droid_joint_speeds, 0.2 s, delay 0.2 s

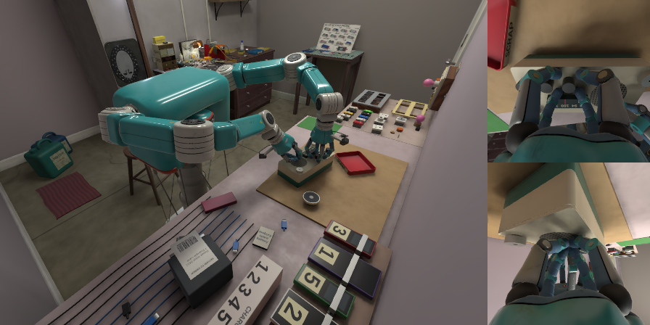R joints 101 22 -88 94 59 -51 20, 495 122 84, 48 46 -75, -10 88 47, 4, tips 0 -8 123, 9 0 123, 0 9 123, -9 0 123. L joints 100 44 -91 75 -74 80 -14, 560 175 81, 0 0 -100, 46 -89 0, 33, tips 0 23 123, 23 0 123, 0 -23 123, -23 0 123. Torso joints 338. Base. Camera 734 -572 598, -46 65 -60, 83 56 -2

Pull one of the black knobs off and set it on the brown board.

[-0.04, -0.03, -0.02, -0.02, -0.05, 0.01, 0.02, 0.96, 0.000, 0.000, 0.000, 0.000, 0.000, 0.000, 0.000, 0.000, 0.000, 0.000, 0.000, 0.000, 0.03, 0.02, 0.02, 0.00, 0.02, 0.04, -0.01, 0.91, 0.000, -0.050, 0.000, -0.049, 0.000, 0.000, 0.000, 0.049, 0.000, 0.049, 0.000, 0.000, 0.000, 0.000, 0.000, 0.00]
